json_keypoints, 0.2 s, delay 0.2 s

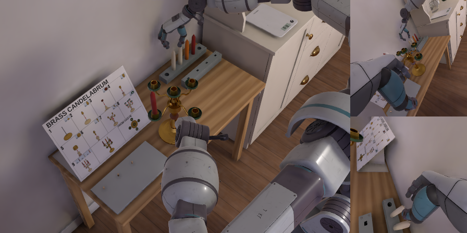R 892 -163 185, -1 0 -100, 71 71 0, 36, tips 22 30 153, 30 86 154, 5 86 154. L 416 290 321, 0 0 -100, -82 57 0, 65, tips 22 -15 153, 30 -100 155, 5 -100 155. Base. Camera -68 888 1485, 41 -45 -79, -75 -67 -1
{"right": {"points": [892.7, -163.7, 304.9, 871.7, -183.0, 185.0, 911.3, -143.3, 184.8], "thumb": [21.6, 29.7, 153.2], "index": [30.0, 86.2, 154.2], "middle": [5.5, 86.1, 154.4]}, "left": {"points": [416.3, 290.2, 440.9, 381.6, 314.2, 320.9, 451.0, 265.8, 320.9], "thumb": [21.6, -15.2, 153.0], "index": [30.0, -100.1, 154.7], "middle": [5.3, -100.4, 154.8]}, "base": [0.0, 0.0, 0.000]}

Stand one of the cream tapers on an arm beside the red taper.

{"right": {"points": [892.0, -162.8, 272.3, 871.0, -182.1, 152.4, 910.6, -142.5, 152.2], "thumb": [21.7, 29.6, 153.1], "middle": [5.5, 86.1, 154.3]}, "left": {"points": [416.7, 290.0, 440.5, 381.9, 314.0, 320.5, 451.2, 265.7, 320.5], "thumb": [21.4, -15.0, 153.0], "index": [29.9, -100.3, 154.7]}, "base": [0.1, -0.1, 0.000]}
